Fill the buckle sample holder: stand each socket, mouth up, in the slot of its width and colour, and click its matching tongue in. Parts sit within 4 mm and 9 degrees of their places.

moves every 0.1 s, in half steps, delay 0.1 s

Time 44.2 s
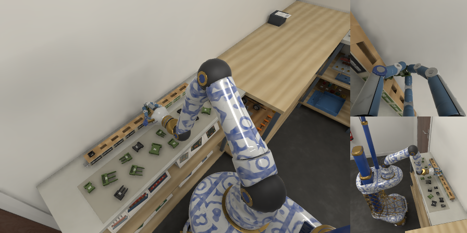C551 R459674416434512574550434556016t500485647i503503644m476514648e524588364

R498504498
R500506500
R500510500
R500510500
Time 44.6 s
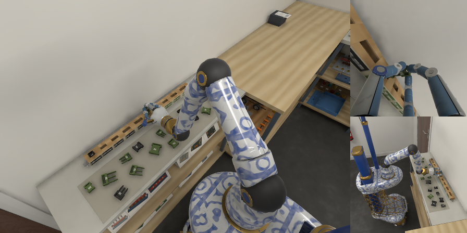C551 R459675416434515574549434557016t500485647i503503644m476513648e523587363

R500510500
R500512500
R500512500t500499500i501500501
R500512500
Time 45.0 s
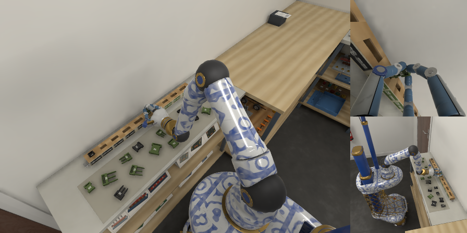C551 R459678416434515574549434557015t500485647i503502643m475513648e523589364

R500510500t500499500
R500510500t500502499i500499500
R500510500t500504498m504495498
R500508500t500507497
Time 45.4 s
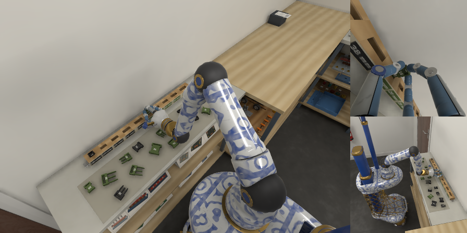C551 R459680416434515574549433556016t500483647i504502645m477513648e522592366

R500508500
R500508500t500502500
R500500500500500500500t500502501
Ri500497500
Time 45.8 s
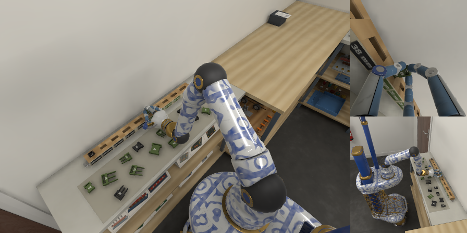C551 R459680416434514574549433556016t500484647i505504645m477514648e522592366

hold
Rt500504498
Rt500503497
hold
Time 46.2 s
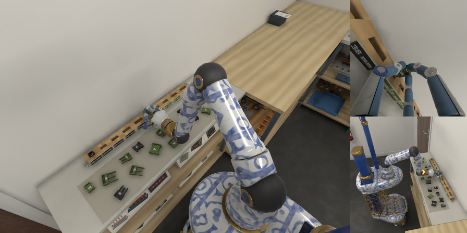C551 R459680415434514574549433556016t500484648i505502646m477514648e522592366

hold
R500500500
hold
hold
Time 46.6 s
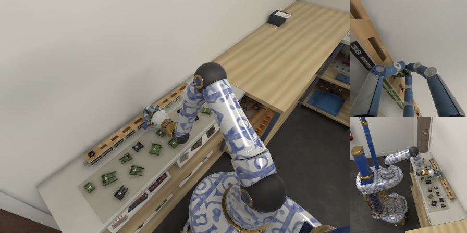C551 R459680416434514574549433556017t500484647i505502646m477514648e522592366

hold
R502502500498500498500
R502506500
R500510500
R500514500
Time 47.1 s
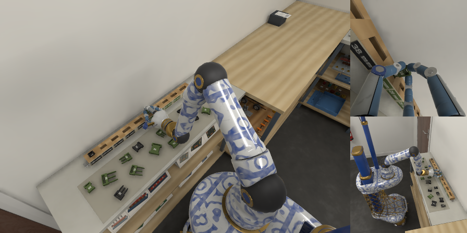C551 R459680416435515574549433557017t500484646i506502646m477514648e522592366

Rt500501500
R500512500t500501501m503493498
R500512500t500502501i498495498m502493498
R500512500i497494498
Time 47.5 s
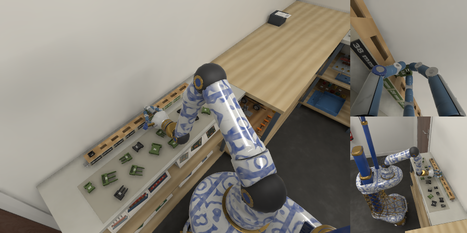C551 R459682416434515574549433556019t500484647i509505647m477515648e521593366

Rt500503500i496495498m502494499
R498508500t500503498i496494497
hold
hold
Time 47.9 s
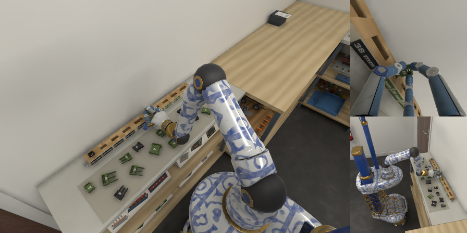C551 R459682415434515574549433556019t500485647i509506648m477515648e521593366

hold
Rt500496499i500499499m498501500
Rm497502500
Rm496502500
Rt500496499m498501500
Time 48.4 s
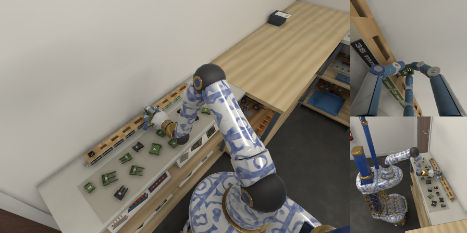C551 R459682415435515574549433557026t500481646i512508648m474517648e521594367

Rt500495500m500499500
Rt500494501i498497499m501499500
Rt500493501i498498499
Rt500493501i499498499m501500500
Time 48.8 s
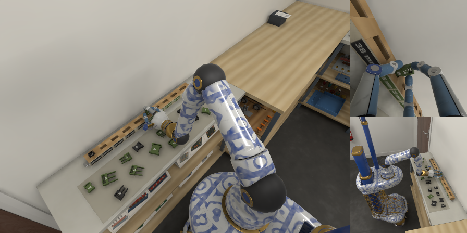C551 R459682415434515574549434557031t500475646i512508648m474516648e521594367

Rt500494501
Ri499498499
Rt500498500
hold
R504500497500500498500i499498499
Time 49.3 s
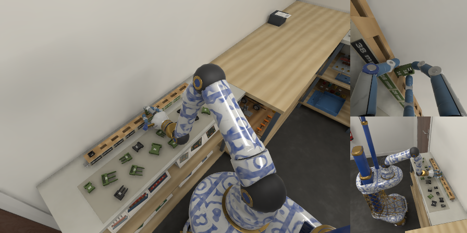C551 R459683415435515574549434557035t500469647i513509648m475516648e521594367

R516492486501494492500
R528486472504486483500
R539484462510472468500
R542490456516458455500m499500500
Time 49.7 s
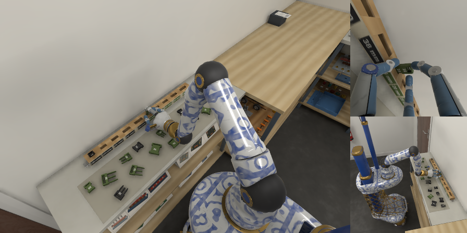C551 R463681411431520570538429559034t500469647i512507647m475516648e524587363

R546494453521448449500m498500499
R546498453523444446500
R542500456524442444500
R540502456526442444500
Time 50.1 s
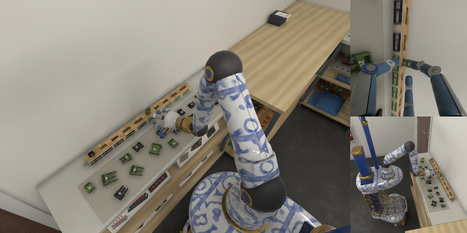C551 R472680401421539546488415552035t500468647i512507647m473516647e530574355

R538504458529442445500
R537504460531440447500
R535504461531438449500
R531504463529438451500
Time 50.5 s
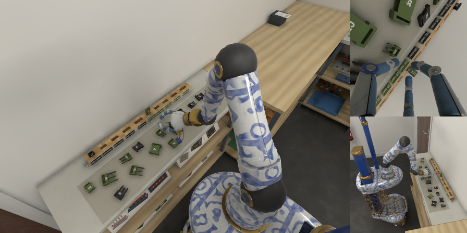C551 R479682391426562525441422518035t500469647i512507647m473516647e532566346

R529506463529438451500
R527506466529438451500
R528506468530436453500
R526508468530434455500
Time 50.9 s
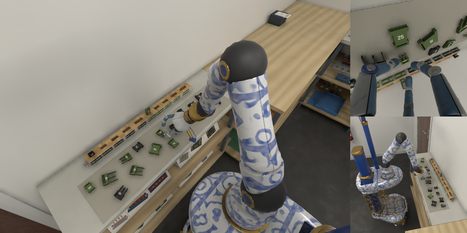C551 R486684383443581510420447472035t500469647i512507647m473516647e532560338

R524510468530432457500
R522510469529432460500
R520512469527432460500
R518514471525432462500
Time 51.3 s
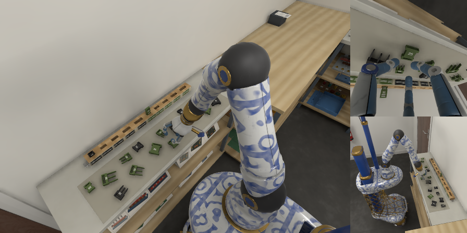C551 R491686377463592506430476432035t500469647i512507647m473516647e529558332

R517516475521438467500
R513516480518448471500
R510520484511462478500
R505520489506476483500
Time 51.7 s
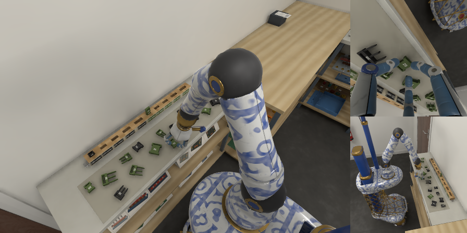C551 R496690371484598510468504405035t500469647i512507647m473516647e522558326

R503514495503488490500
hold
hold
hold
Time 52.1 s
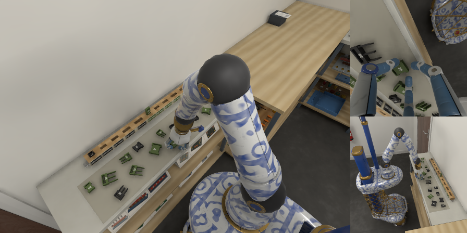C551 R497692370489599510476507403035t500469647i512507647m473516647e519560325

Ri495497498
hold
Ri495497498
Ri495497498
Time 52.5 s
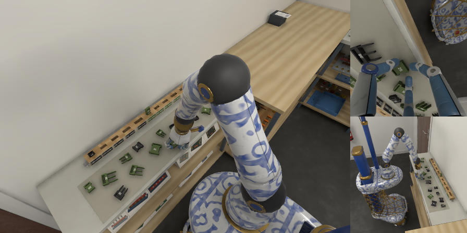C551 R497692370489599510476507403032t500469647i508505646m473516647e519560325

hold
hold
hold
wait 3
R500500500500502500500
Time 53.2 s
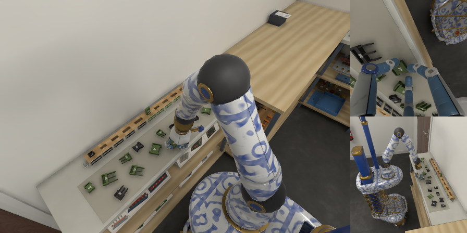C551 R497692370489599510476507403029t500469647i504502644m473516647e519560325

R500504500498502498500
R500508500
R500510500500500500500
R500510500
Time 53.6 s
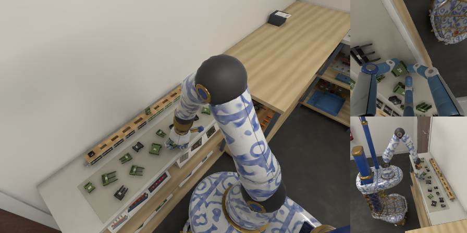C551 R497694370490599510475507403029t500469647i504502644m473516647e518560326

R500510500
R500508500
hold
hold
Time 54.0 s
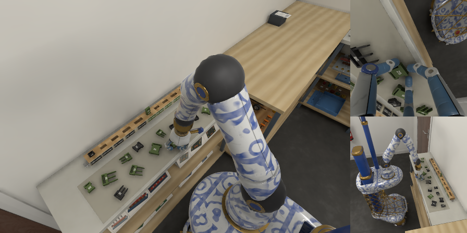C551 R497695370490599510475507403029t500469647i504502644m473516647e518561327

R500500500
hold
Rt500506500m504497500
hold
Rt500506500m504497500
Rt500504500m505497500
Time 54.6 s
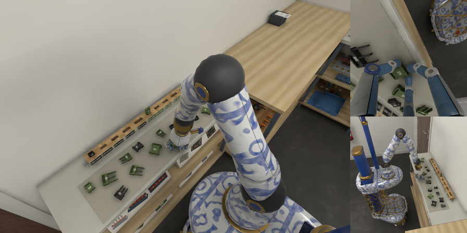C551 R497695370490599510475507403024t500473647i504502644m475515647e518561328

Rt500506499m505496499
Rt500507498m506495498
Rt500508497
Rm505494498
Rt500506497
hold
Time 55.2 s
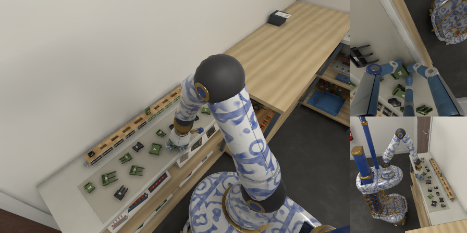C551 R497695370490599510475507403022t500476647i504502644m476515648e518561328

hold
hold
R499484508499510506500
R498468516498524512500
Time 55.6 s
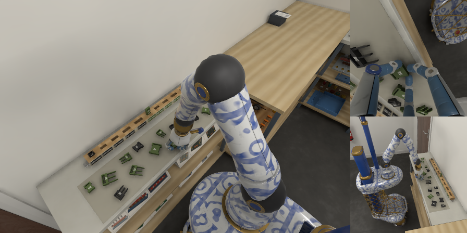C551 R497695370489599510474507404022t500476646i504502644m476515648e519561327

R498464529493542519500
R497470537488556526500
R496476545482566529500
R495476547478570531500
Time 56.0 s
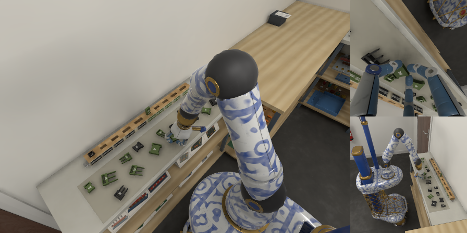C551 R496689375479597509449497414022t500476646i504502644m476515648e524559328

R495480549477572534500
R495482551477570536500
R496484553475568538500
R494484553473566540500
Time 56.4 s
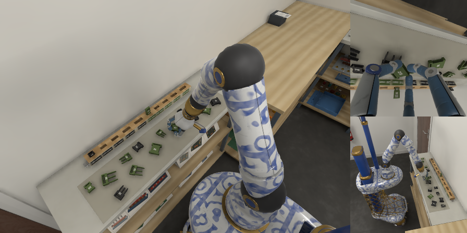C551 R494684386461592509417469453022t500476646i504502644m476515648e528560334

R494486553471564540500
R494486555472564542500
R492488556472562544500
R492488556470560547500
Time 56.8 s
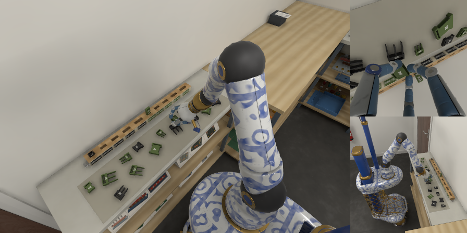C551 R492681397441580515420440503022t500476646i504502644m476515648e532563342

R490490556471560551500
R490490558471558551500
R488492558471556553500
R488492556469554555500
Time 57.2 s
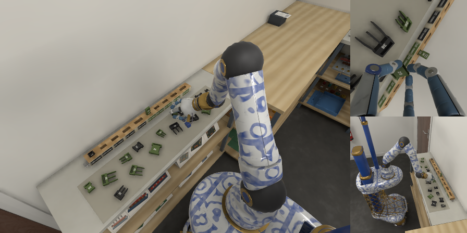C551 R490677412425558531461423550022t500476646i504502644m476515648e536570354

R486494559470554557500
R486494559472552559500
R484496557474548558500
R482498555476546558500
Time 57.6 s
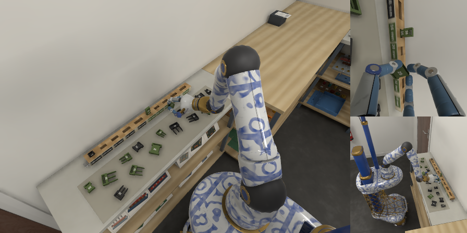C551 R487676424421538549509429570022t500476646i504502644m476515648e538577360

R479502551479540551500
R478504546484532543500
R481508535490520530500
R483510523496510517500
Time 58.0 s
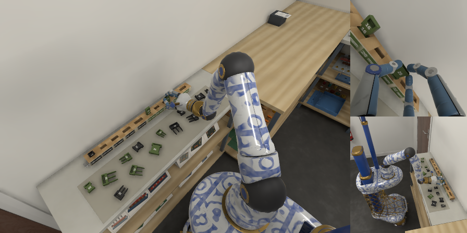C551 R484675437429517568555454570022t500476646i504502644m476515648e539588369

R487508510
R494504503
hold
hold
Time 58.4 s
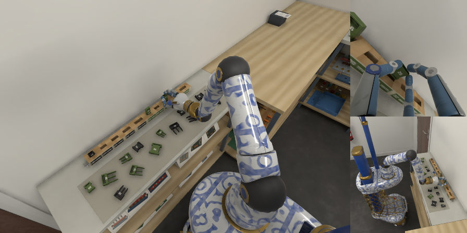C551 R482676439430514570559457568022t500476646i504502644m476515648e539590371

R498500498
R496500499504504497500
R494502499505508495500
R496506499503506495500
R498510498
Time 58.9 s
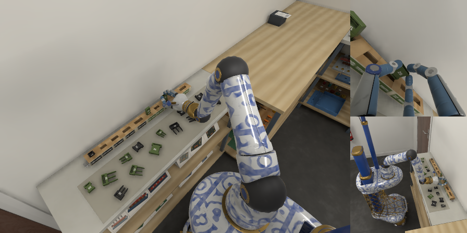C551 R481677439432514572560455566022t500476646i504502644m476515648e537590370

R502508502
R503506504
R503504504
R502504500
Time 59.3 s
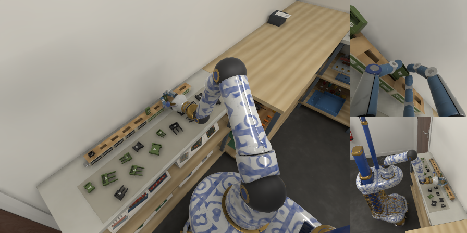C551 R482678439432514572560454565022t500476646i504502644m476515648e537592371

R500506498504502497500
R497508496507502493500
R495510495509500491500
R495510495507500493500
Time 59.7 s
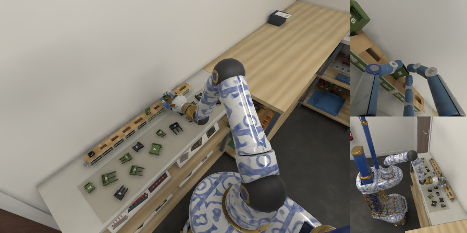C551 R481680439433514573560451564022t500476646i504502644m476515648e536593371

R497510496505500495500
R498510498
R498508500
hold
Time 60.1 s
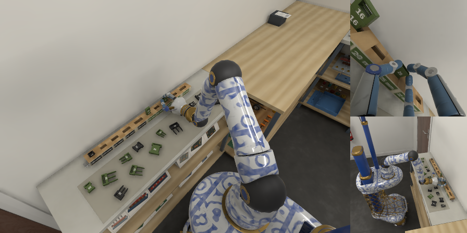C551 R481682438434514574557446562022t500476646i504502644m476515648e534595372

hold
Rt500495500m498501500
Rt500496499m497502500
Rm496502500
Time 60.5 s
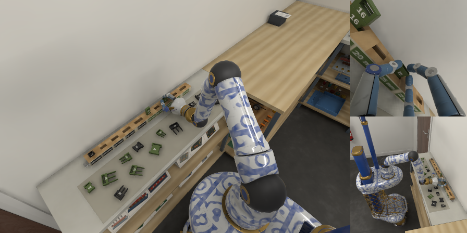C551 R481682438434514574558446562024t500474646i504502644m475516648e534595372

Rt500495500
Rm499500500
Rt500497501m500499499
hold
